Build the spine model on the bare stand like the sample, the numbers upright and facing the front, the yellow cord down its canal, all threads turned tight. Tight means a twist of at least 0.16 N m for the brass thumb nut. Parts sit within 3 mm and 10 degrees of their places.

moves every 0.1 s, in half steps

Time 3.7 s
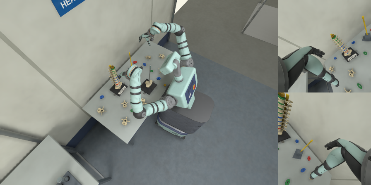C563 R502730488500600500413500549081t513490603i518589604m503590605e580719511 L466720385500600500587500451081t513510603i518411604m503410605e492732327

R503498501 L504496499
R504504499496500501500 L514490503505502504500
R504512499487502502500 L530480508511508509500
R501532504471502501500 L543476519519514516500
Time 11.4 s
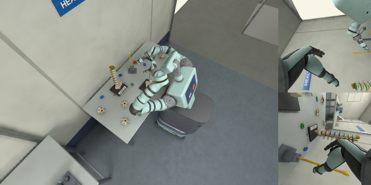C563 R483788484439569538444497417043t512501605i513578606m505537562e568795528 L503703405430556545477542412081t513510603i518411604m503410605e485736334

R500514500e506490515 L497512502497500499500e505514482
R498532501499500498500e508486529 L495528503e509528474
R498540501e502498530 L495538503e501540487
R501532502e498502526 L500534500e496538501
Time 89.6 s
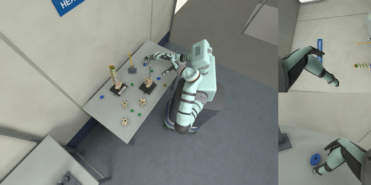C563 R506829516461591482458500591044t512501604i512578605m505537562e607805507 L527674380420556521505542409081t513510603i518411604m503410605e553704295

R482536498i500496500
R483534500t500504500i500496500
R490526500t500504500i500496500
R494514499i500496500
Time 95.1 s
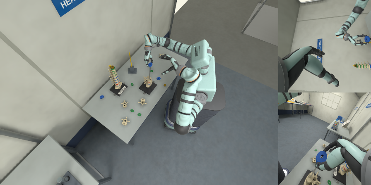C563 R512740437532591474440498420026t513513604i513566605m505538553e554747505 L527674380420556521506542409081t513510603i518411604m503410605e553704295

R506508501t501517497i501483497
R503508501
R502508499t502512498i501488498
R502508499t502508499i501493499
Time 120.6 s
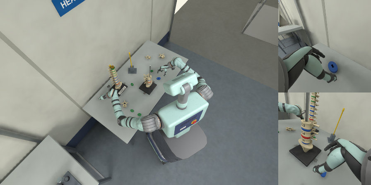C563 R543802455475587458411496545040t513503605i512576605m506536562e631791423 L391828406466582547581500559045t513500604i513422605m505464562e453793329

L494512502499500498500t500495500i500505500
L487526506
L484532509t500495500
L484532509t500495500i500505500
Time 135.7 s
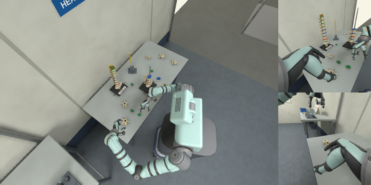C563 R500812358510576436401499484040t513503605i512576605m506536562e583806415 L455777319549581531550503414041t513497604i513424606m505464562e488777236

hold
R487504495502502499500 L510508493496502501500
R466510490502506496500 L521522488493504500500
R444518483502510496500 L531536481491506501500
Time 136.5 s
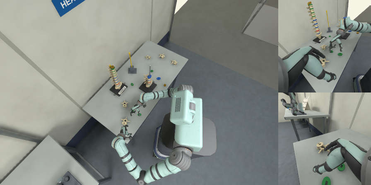C563 R477820352504576435400504500040t513503605i512576605m506536562e564811404 L467793311549585519543495410041t513497604i513424606m505464562e495784228

R402526468495534503500e445520421 L559572462497516499500
R419522471493534507500 L556570461502518499500
R437520473492530510500 L553566464505516497500
R459518480494522509500e486504466 L546554471508514497500e553538485
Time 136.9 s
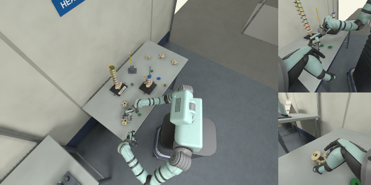C563 R457826344484572432403501524040t513503605i512576605m506536562e556815389 L480810302552584514531497405041t513497604i513424606m505464562e507793220

R478516486496512505500e489498495 L537542477509512496500e544532494
R491508494e494498502 L527530483508510497500
R499502498e497500499 L518520490506506498500
R502498499501502502500e499498498 L509508496503504498500
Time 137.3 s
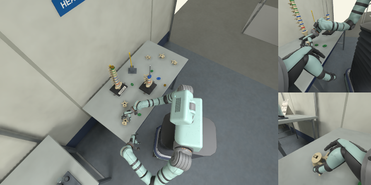C563 R455828343480571432404500528040t513503605i512576605m506536562e555814388 L485817298555582516525502403041t513497604i513424606m505464562e516799219

Re498498501
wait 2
R501496502
hold
R501496502
L501498502
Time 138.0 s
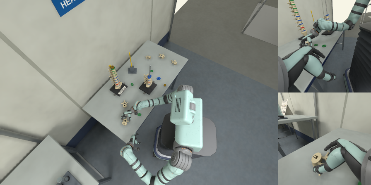C563 R455828343480571432404500528040t513503605i512576605m506536562e555814389 L485817298555582515524502403041t513497604i513424606m505464562e516799219

R501496502
hold
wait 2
R496510491t499504500i500495500
R490524482
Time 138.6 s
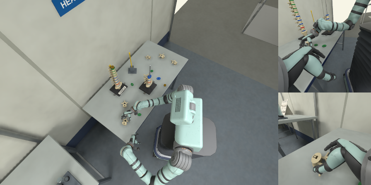C563 R454829342480571432404500528040t513504605i512575605m506536562e555814388 L485817298555582515524502403041t513497604i513424606m505464562e516799219

R488530479t500504500i501495500e487498492
R490530478t500503500i500495500e482494503
R493522486t500503500i500495500e485494503
R495512493t500503500i500495500
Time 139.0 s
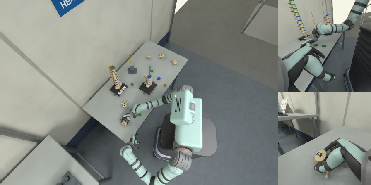C563 R451835338480571432404500528032t512508605i513568605m506536562e552814387 L485817298555582515524502403041t513497604i513424606m505464562e516799219

Rt500504500i500495500
R502498499497500499500t500504500i500495500
Rt501500500i500499500
Rt501506499i501494499
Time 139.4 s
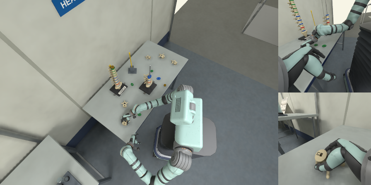C563 R451836337480570432404500528028t512510605i512565605m506536562e552813387 L485817298555582515524502403041t513497604i513424606m505464562e516799219

Rt501513499i502488498m500500497
Rt501517498i502484497
hold
Rt500518497i501483496m500500497
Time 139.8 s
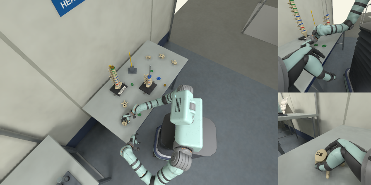C563 R451836337480570432404500528026t513511605i513564605m506536559e552813387 L485817298555582515524502403041t513497604i513424606m505464562e516799219

Rt501517497
Rt501512498i501488498m500500497
R503494501t501508499i501492499m500500497
R503484501
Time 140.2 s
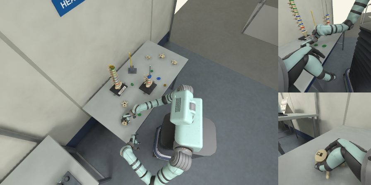C563 R451836337480570432404500528027t513511604i513564605m506537555e552814387 L485817298555582515524502403041t513497604i513424606m505464562e516799219

R500468500m500500498
R500444500502496499500i501492499m500501498
R499420498503492498500
R496398498503484498500t500510499i501490499
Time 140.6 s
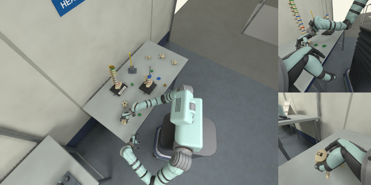C563 R451825337483571432403501526027t513511604i513564605m506537553e548812389 L485817298555582515524502403041t513497604i513424606m505464562e516799219

R494384495505476497500t500512499i501489498
R492376491505470497500t500513499i501487498
R493376490507466495500t501515498i502485497
R494376487507464495500t501517498i502484497
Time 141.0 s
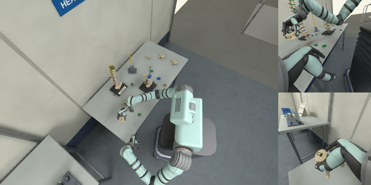C563 R449797335501575434400503502027t512511604i513564605m506538553e532800396 L485817298555582515524502403041t513497604i513424606m505464562e516799219

R494376485507462495500t502518497i502483496
R494376485509460496500
R496376483509460496500
R498376480508458497500e428392484
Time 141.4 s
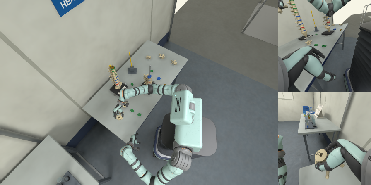C563 R448770332523579443404507472026t513511605i513563605m506538553e514779399 L485817298555582515524502403041t513497604i513424606m505464562e516799219

R498376477509456499500e435388470
R499378474510456500500e443382459
R501380473510458500500e453376450
R502382472510458500500e465374439
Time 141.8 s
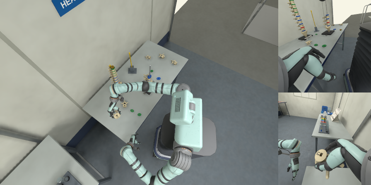C563 R448744327539583460419511443026t513511605i513563605m506538553e502753390 L485817298555582515524502403041t513497604i513424606m505464562e516799219

R505390472508460502500e477378431
R507410475507466503500
R506428481507474503500
R504450488504482502500
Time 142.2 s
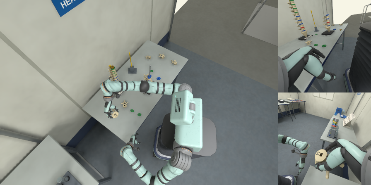C563 R449726322547585475435514426026t513511605i513563605m506538553e499729377 L485817298555582515524502403041t513497604i513424606m505464562e516799219

R504470492502490503500
R504486499501496502500
R504494502
hold
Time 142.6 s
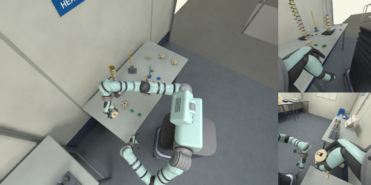C563 R449724321547585477437514424026t513511605i513563605m506538553e500723372 L485817298555582515524502403041t513497604i513424606m505464562e516799219

hold
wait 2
R507498503
hold
R507498503
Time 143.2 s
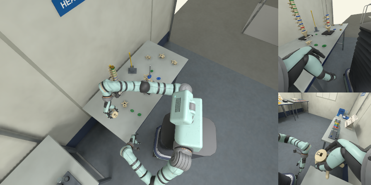C563 R449724321547585477437514424026t513511605i513563605m506538553e499724373 L485817298555582515524502403041t513497604i513424606m505464562e516799219

hold
hold
hold
B499496500
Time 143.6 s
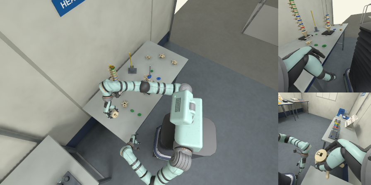C563 R449724321547585477437514424026t513511605i513563605m506538553e499724373 L485817298555582515524502403041t513497604i513424606m505464562e516799219

B497488500
R506496508500500500500 B494480500
L506494508498500501500 B492472500
B490464500
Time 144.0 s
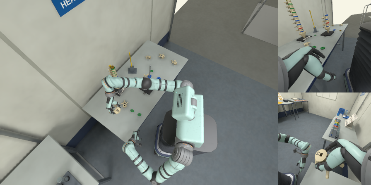C563 R454724330547585477437515424026t513511605i513563605m506538553e503724381 L490817308555582515524502403041t513497604i513424606m505464562e519799227

Rt500512498i502488498m500500499 B488457500
Rt499508499i501493499 B486452500
B485447500
Rt500508499m500500501 B483442500
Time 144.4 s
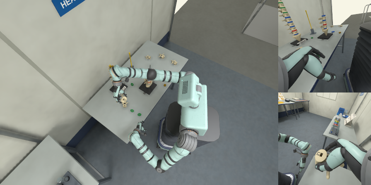C563 R464724351547585477437515424027t511511604i513564605m506538552e513724400 L500817328555582515524502403041t513497604i513424606m505464562e529799246

B482438500
B482435499
B481433499
B481433500
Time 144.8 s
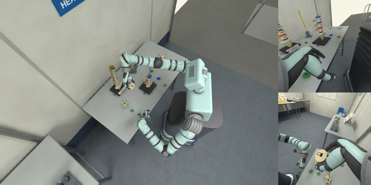C563 R478724378547585477437514424027t511511604i513564605m506538553e526724426 L514817355555582515524501403041t513497604i513424606m505464562e542799272

Rt502509499i501491499 B481434500
Rt502511499i501490498 B482436500
Rt502509499i501491499m500500499 B482438500
Rt501508499i500492499 B483441499
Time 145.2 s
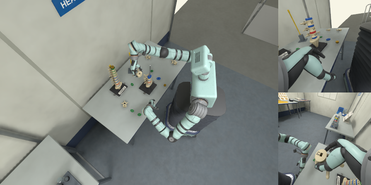C563 R489724401547585477437514424027t513511604i513564605m506538553e540723452 L526817378555582515524501403041t513497604i513424606m505464562e556799298

B485446499
B487452500
Ri501492499m500500501 B488458500
B490465500
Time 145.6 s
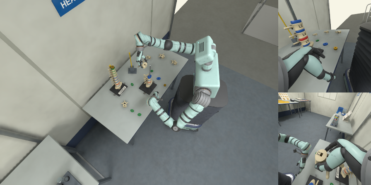C563 R501724424547585477437514424027t513511604i512564605m506538553e550723473 L537817401555582515524501403041t513497604i513424606m505464562e566799319

B492472500
B494480500
B497488500
hold
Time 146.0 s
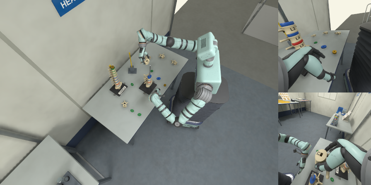C563 R504724431547585477437514424027t513511604i513564605m506538553e554723482 L540817408555582515524501403041t513497604i513424606m505464562e570799328

hold
hold
hold
R508496504
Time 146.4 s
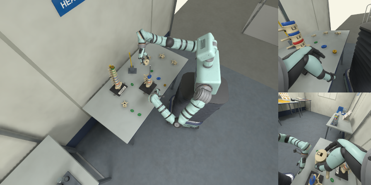C563 R504724430547585477437515424027t513511604i513564605m506538553e554723482 L540817407555582515524502403041t513497604i513424606m505464562e570799328

hold
hold
hold
R508506504494500499500
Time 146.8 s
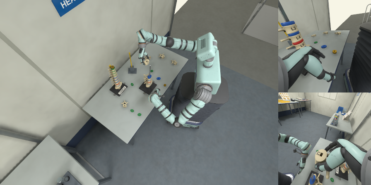C563 R504724430547585477437514424027t513511604i513564605m506538553e554724482 L540817407555582515524501403041t513497604i513424606m505464562e570799328

R514516510487498495500
R521522520479498490500
R528524527473498489500
R531524527472498488500t500510499i501490498
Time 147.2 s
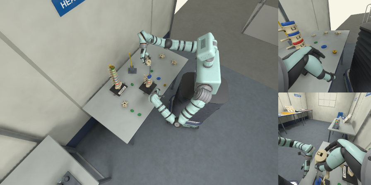C563 R509730434553577464438505422027t513511604i513564605m506538553e553736490 L540817407555582515524501403041t513497604i513424606m505464562e570799328

R528522527476498487500t500512499i501488498
R520522518486498490500t500513499i501487498m500500499
R511520509492498496500t501515498i502486497
R507510503t501510499i502491499
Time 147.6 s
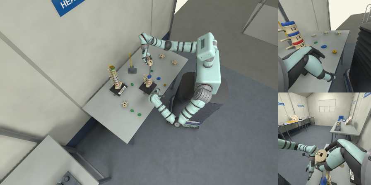C563 R512735437557570457439501421027t512511604i513563605m506538553e555747496 L540817407555582515524501403041t513497604i513424606m505464562e570799328

Rt500508499i501492499
R503498501
Rm500500501
Rt501508499
hold
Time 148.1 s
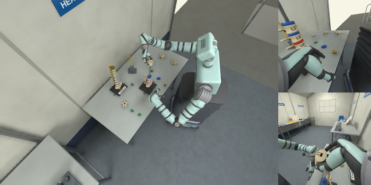C563 R512735436557570457439501420027t512511604i513564605m506538553e555748496 L540817407555582515524501403041t513497604i513424606m505464562e570799328

hold
R501496502
hold
hold
